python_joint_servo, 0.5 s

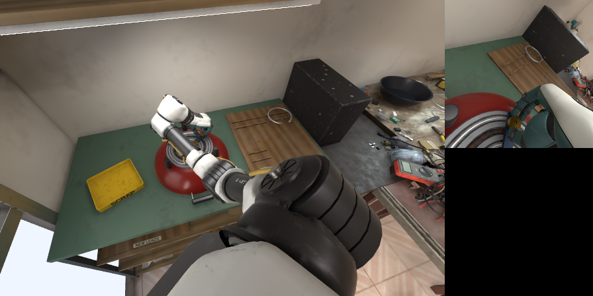R joints 30 14 70 -25 -107 94, 470 -448 133, 0 0 -100, -31 -95 0, 16, tips 15 31 124, 24 63 125, 6 63 125, -10 40 63, -21 39 57. Torso joints 455. Base. Head -51 51. Camera 40 -63 732, 40 -49 -78, -78 -63 0
arm.servo_j([0.529, 0.244, 1.221, -0.445, -1.864, 1.642])
arm.gripper.move(0.016)
arm.move_thumb(0.015, 0.031, 0.124)
arm.move_index(0.024, 0.063, 0.125)
arm.move_middle(0.006, 0.063, 0.125)
arm.move_ring(-0.010, 0.040, 0.063)
arm.move_little(-0.021, 0.039, 0.057)
torso.move(0.455)
base.move(0.000, 0.000, 0.000)
head.move(-0.890, 0.888)

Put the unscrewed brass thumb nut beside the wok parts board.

arm.servo_j([0.236, 0.399, 1.635, -0.134, -1.505, 0.947])
arm.gripper.move(0.001)
arm.move_thumb(0.017, 0.046, 0.119)
arm.move_index(0.022, 0.055, 0.123)
arm.move_middle(0.006, 0.056, 0.122)
arm.move_ring(-0.010, 0.040, 0.059)
arm.move_little(-0.021, 0.040, 0.053)
